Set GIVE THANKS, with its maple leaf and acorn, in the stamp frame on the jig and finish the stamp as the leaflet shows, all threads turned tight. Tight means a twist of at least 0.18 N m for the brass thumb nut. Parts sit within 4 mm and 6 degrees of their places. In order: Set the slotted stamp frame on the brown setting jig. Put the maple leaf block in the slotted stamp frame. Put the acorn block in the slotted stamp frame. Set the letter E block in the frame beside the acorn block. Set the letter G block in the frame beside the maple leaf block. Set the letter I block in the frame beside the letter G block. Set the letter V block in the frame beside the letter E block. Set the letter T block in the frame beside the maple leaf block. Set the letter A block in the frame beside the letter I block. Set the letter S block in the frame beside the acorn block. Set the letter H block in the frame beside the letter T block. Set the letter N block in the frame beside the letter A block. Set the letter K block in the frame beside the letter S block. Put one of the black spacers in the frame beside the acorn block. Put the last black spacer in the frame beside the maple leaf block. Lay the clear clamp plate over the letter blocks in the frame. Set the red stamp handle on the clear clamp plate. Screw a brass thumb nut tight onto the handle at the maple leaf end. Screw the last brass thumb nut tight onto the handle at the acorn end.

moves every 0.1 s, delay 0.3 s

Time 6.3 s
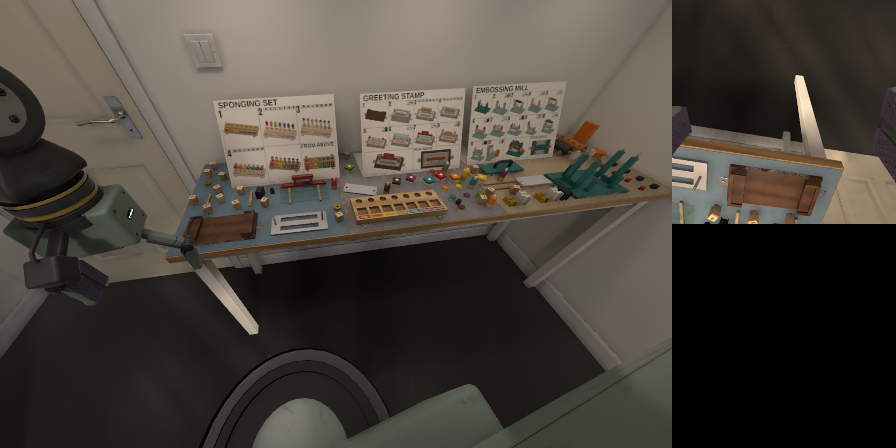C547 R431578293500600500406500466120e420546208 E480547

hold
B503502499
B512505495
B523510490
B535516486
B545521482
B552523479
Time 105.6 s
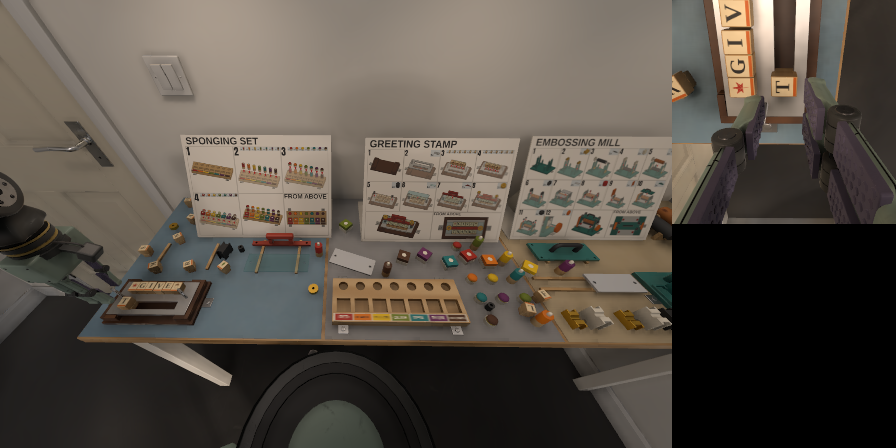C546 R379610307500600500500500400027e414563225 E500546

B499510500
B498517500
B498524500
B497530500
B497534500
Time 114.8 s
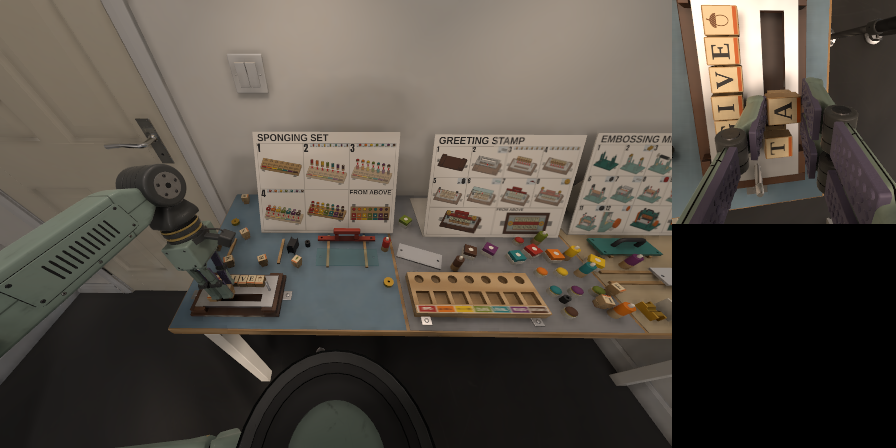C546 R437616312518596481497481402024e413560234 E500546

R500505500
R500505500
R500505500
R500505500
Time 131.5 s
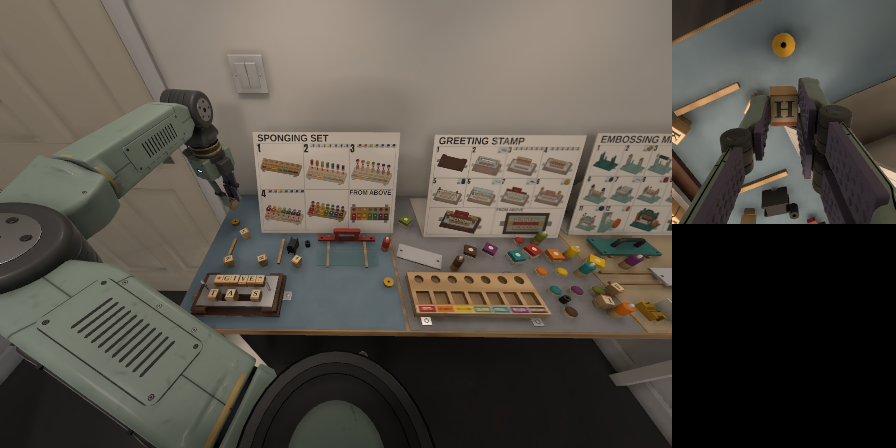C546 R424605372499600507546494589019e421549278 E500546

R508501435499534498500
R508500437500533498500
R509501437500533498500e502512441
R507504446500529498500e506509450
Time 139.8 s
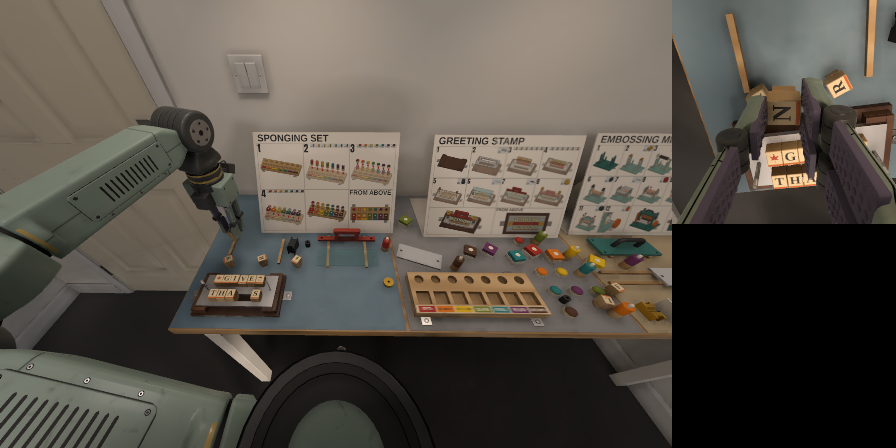C546 R435604344499600501597501476023e415552258 E500546

R511500458498550500500e501503464
R511502462498547500500e502503467
R509504467499542499500e506496469
R506508476499532499500e505498476
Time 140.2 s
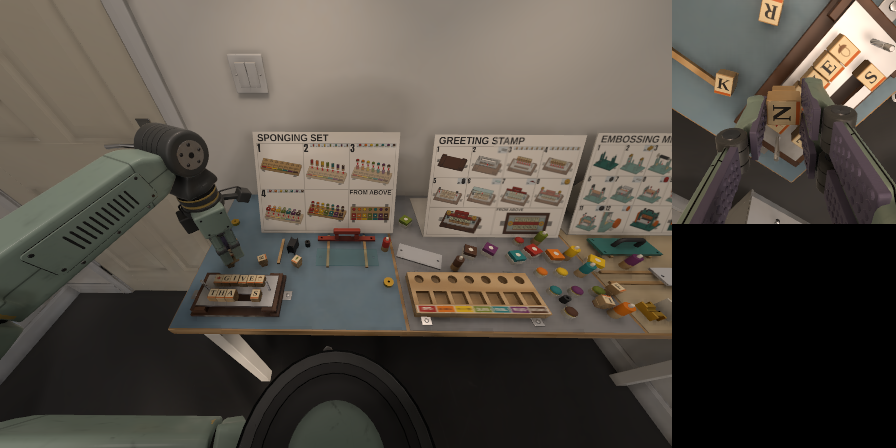C546 R440604326499600501555502416023e413559242 E500546

R504512484499520500500
R503519491499510500500
R501523495
R501516498
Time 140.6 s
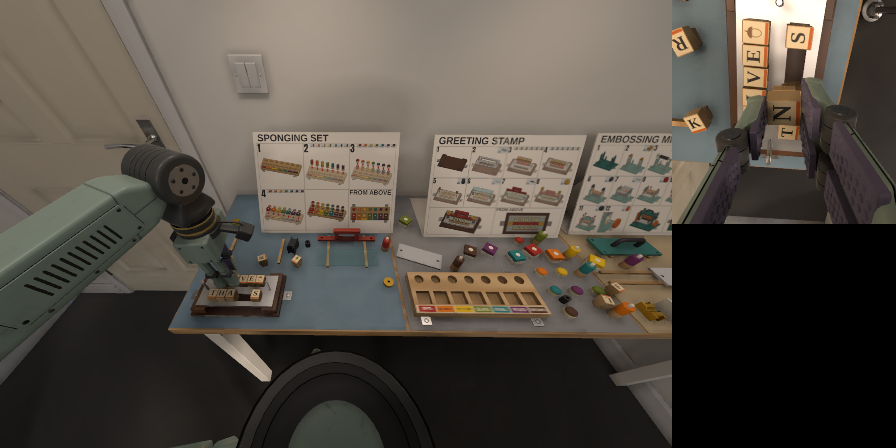C546 R443607314499600501504501400023e415558229 E500546

hold
R500500500
hold
hold
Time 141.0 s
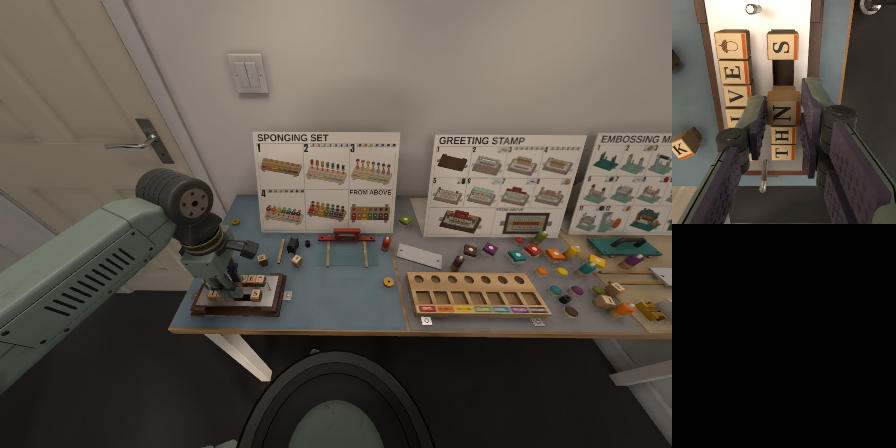C546 R444614312499600500499500400023e414563227 E500546

R500502500
R500504500501500500500
R500505500
R500505500
R500505500501500500500
R500505500
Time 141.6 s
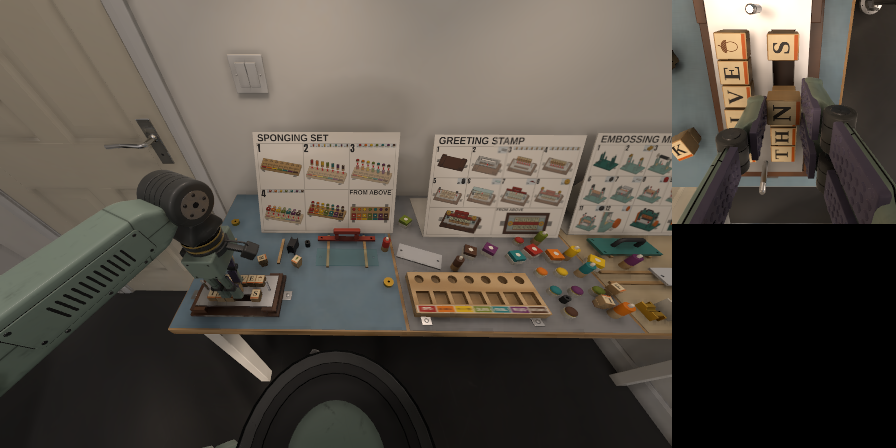C546 R443615312499600500499500400023e414563227 E500546

R500505499501500499500
R500505499501500499500
R500505500501500500500
R500505500
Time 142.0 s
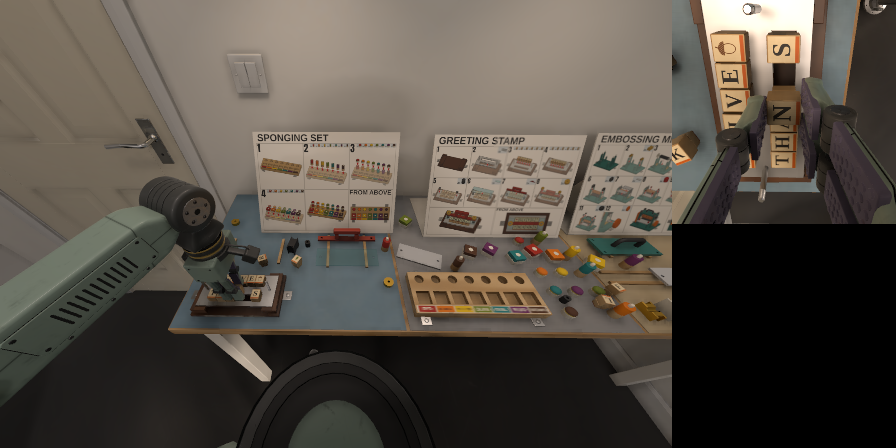C546 R443617312499600502499502400023e414565226 E500546

R500504500
R500504500501500500500
R499504500
R499504500
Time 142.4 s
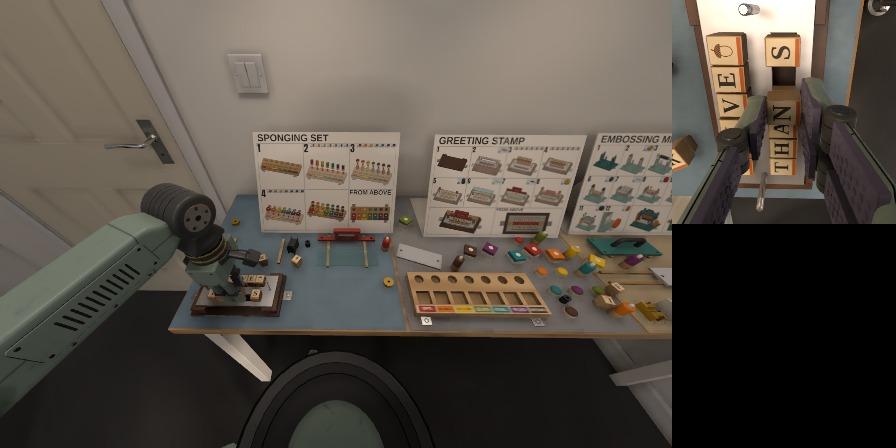C546 R444619312500600503499503400023e414566225 E500546

R498504500
R498505500
R498504500499500500500
R499503500
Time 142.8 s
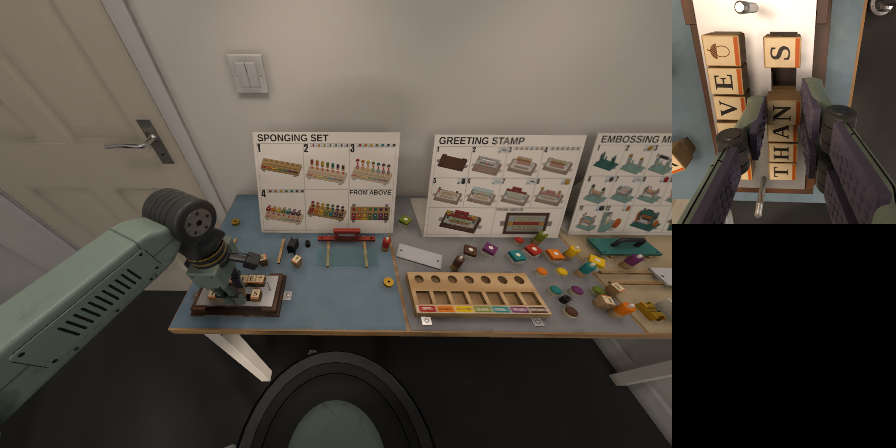C546 R443621312500600504499504400023e414567224 E500546

R500502500
hold
hold
R500501500500500500510
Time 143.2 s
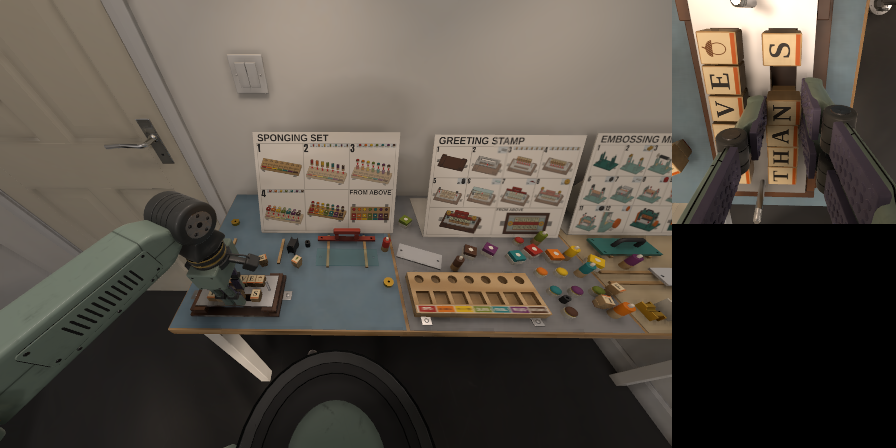C546 R442622312500600503498503400023e414568225 E500546

R500501500500500500504
R500493500
R501479500
R499472502500502500508
R496474506499504500500
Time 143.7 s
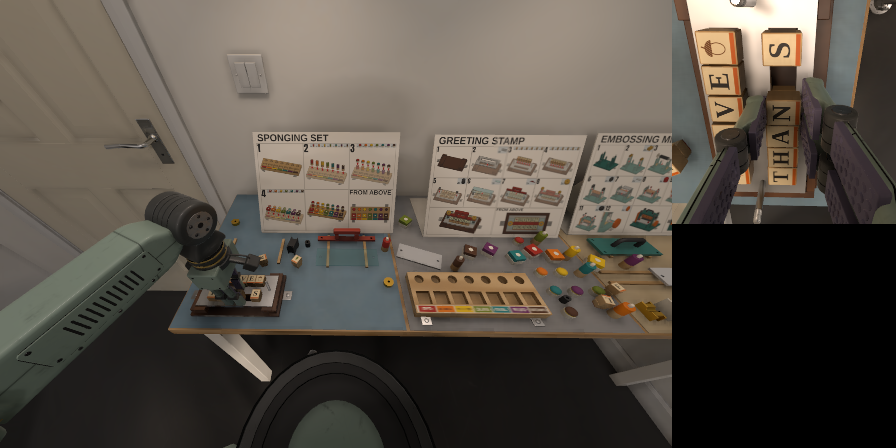C546 R442623312500600503498503400026e414568225 E500546

R492481512499512500500
R488490520499523500500
R483496529499534501500
R478499539499543501500e494503536
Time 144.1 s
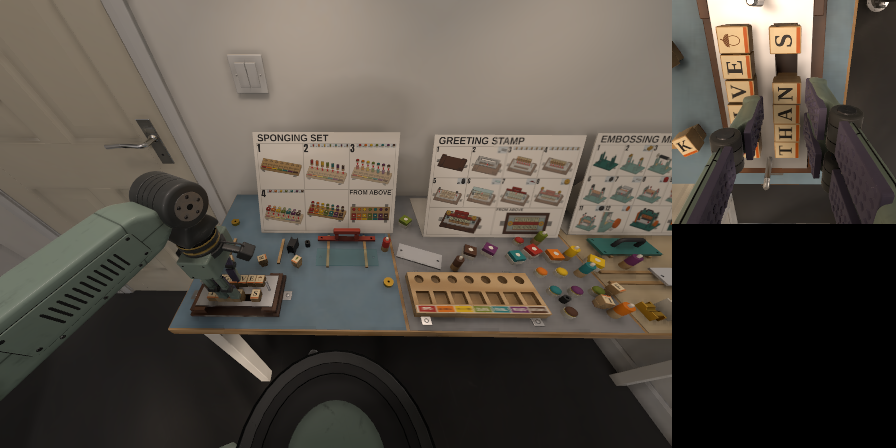C546 R442613313500600502496502400032e414563226 E500546

R475500543500546501500e498493536
R475500542500545501500e499495536
R479503535500539501500
R484507526500531501500
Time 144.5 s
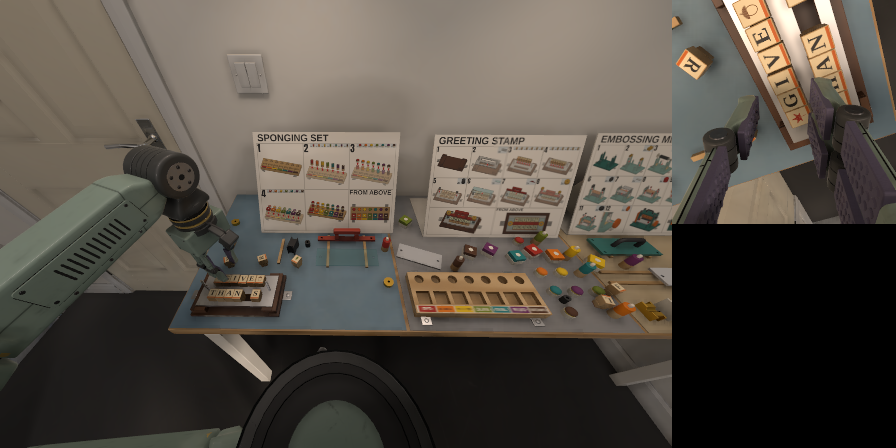C546 R435610325500600501451501413035e412565238 E500546

R490514516500519501500
R495521508500509501500
R498520504
R499511501501500500500
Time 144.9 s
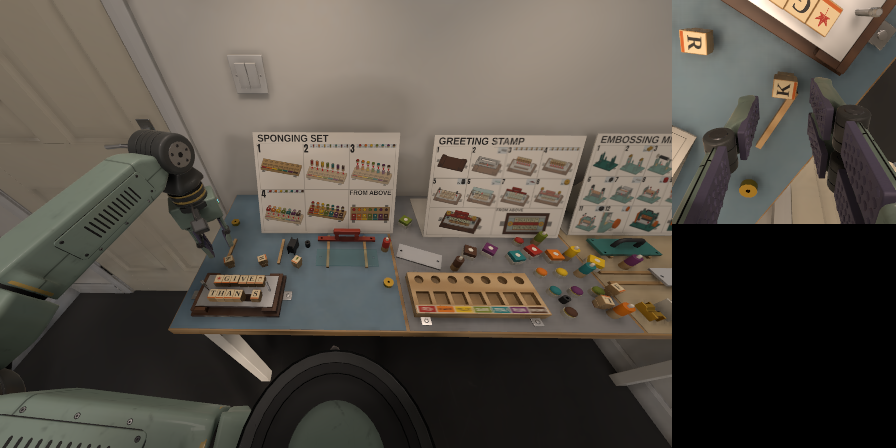C546 R426611339501600500412500453035e411565251 E500546

hold
hold
hold
R502506497
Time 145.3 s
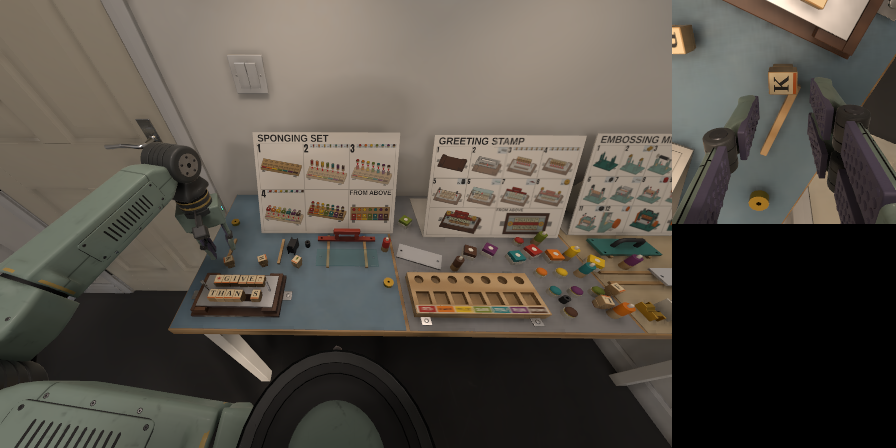C546 R425618342500600500408500460035e411569253 E500546

R503512495
R503515495
R502514497
R501513499
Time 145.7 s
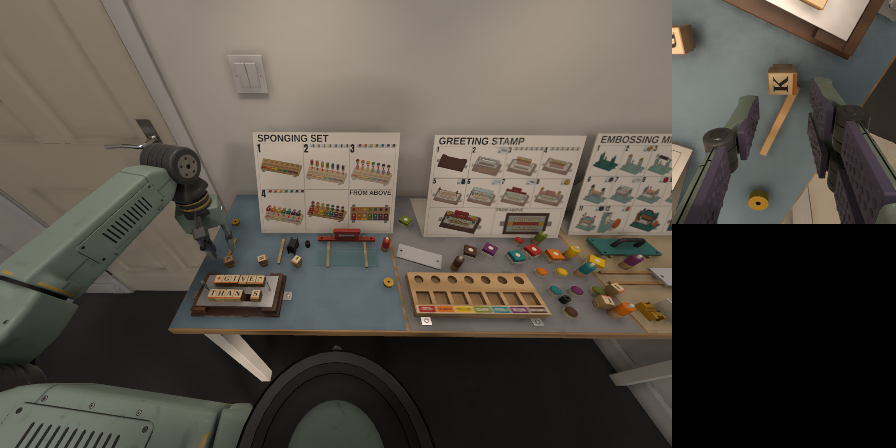C546 R425619341500600500408500460035e411570253 E500546

R500511500
R500507500
hold
hold
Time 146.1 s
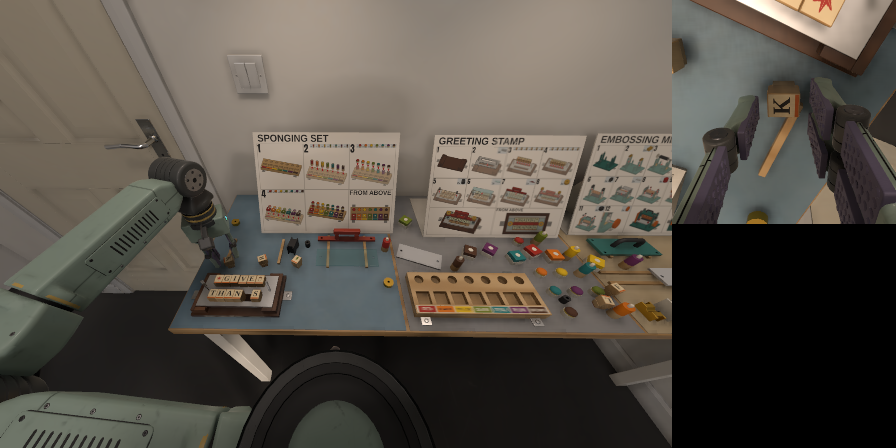C546 R426625340500600500408500460035e410573251 E500546

hold
R500500500500500500483
hold
hold
hold
